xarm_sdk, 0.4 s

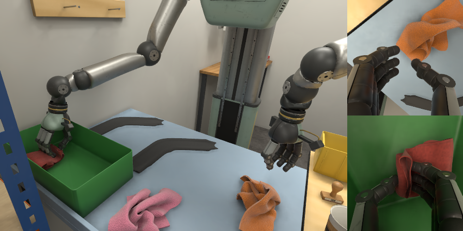R 612 -420 31, 26 0 -96, 96 0 26, 18, tips 0 -17 144, 23 15 146, 0 18 146, -23 17 146. L 323 267 119, 1 0 -100, 82 -57 0, 20, tips 0 20 145, 23 -18 147, 0 -18 146, -23 -18 147. Base. Camera 919 271 506, -76 -47 -44, -55 83 5
right.set_servo_cartesian([611.8, -420.2, 31.4, 164.8, 0.2, 89.7])
right.set_gripper_position(121)
right.move_thumb(0.0, -17.2, 143.6)
right.move_index(23.0, 15.4, 145.9)
right.move_middle(0.0, 18.5, 146.5)
right.move_ring(-23.0, 16.7, 146.1)
left.set_servo_cartesian([323.2, 266.8, 119.0, 179.8, -0.4, 55.1])
left.set_gripper_position(135)
left.move_thumb(0.0, 20.0, 144.9)
left.move_index(23.0, -18.1, 146.6)
left.move_middle(0.0, -17.8, 146.3)
left.move_ring(-23.0, -18.0, 146.9)
base.move(0.0, 0.0, 0.0)

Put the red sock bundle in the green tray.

right.set_servo_cartesian([600.2, -420.5, 33.5, 171.3, 0.1, 89.8])
right.set_gripper_position(102)
right.move_thumb(0.0, -17.3, 144.1)
right.move_index(23.0, 13.0, 145.6)
right.move_middle(0.0, 15.9, 145.7)
right.move_ring(-23.0, 14.6, 145.3)
left.set_servo_cartesian([323.3, 266.7, 119.0, 179.9, -0.3, 55.1])
left.set_gripper_position(137)
left.move_thumb(0.0, 20.6, 144.5)
left.move_index(23.0, -18.1, 147.4)
left.move_middle(0.0, -17.7, 146.8)
left.move_ring(-23.0, -17.9, 146.9)
base.move(0.1, 0.0, 0.0)
